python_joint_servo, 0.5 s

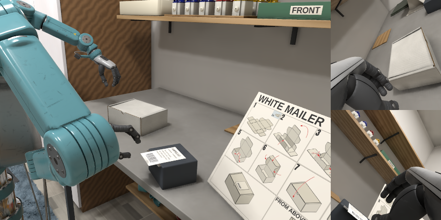R joints 22 60 -100 127 -81 -110 112, 314 -294 923, 83 -26 -50, 47 -15 87, 35, tips 15 22 124, 21 72 125, 4 72 125. L joints 108 51 -128 83 -41 28 127, 563 265 953, 5 -7 -100, -61 79 -9, 21, tips 15 -29 124, 21 -65 126, 4 -65 125. Torso joints 337. Base. Camera -48 -868 1269, 61 72 -33, 77 -64 2
right.servo_j([0.388, 1.044, -1.744, 2.223, -1.413, -1.925, 1.961])
right.gripper.move(0.035)
right.move_thumb(0.015, 0.022, 0.124)
right.move_index(0.021, 0.072, 0.125)
right.move_middle(0.004, 0.072, 0.125)
left.servo_j([1.880, 0.882, -2.234, 1.452, -0.717, 0.497, 2.223])
left.gripper.move(0.021)
left.move_thumb(0.015, -0.029, 0.124)
left.move_index(0.021, -0.065, 0.126)
left.move_middle(0.004, -0.065, 0.125)
torso.move(0.337)
base.move(0.000, 0.000, 0.000)

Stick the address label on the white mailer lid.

right.servo_j([0.209, 0.959, -1.528, 1.984, -1.448, -1.818, 2.087])
left.move_index(0.022, -0.065, 0.125)
